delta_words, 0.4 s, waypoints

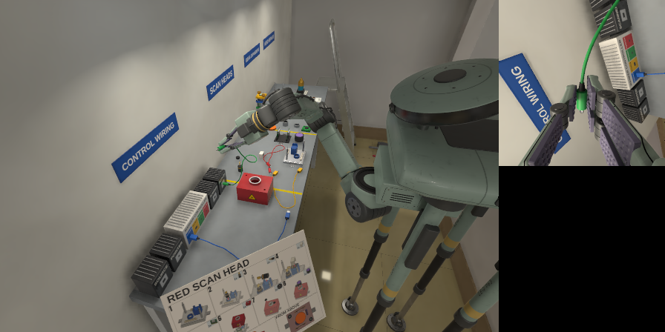R -100 446 700, -73 64 25, 45 71 -54, 13. Base. Camera 1672, -3 61 79, 100 5 0

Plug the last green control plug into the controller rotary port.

R right 36 down 126 near 46 tipnear 18 cw 16 tipright 9 close 13 B500500500
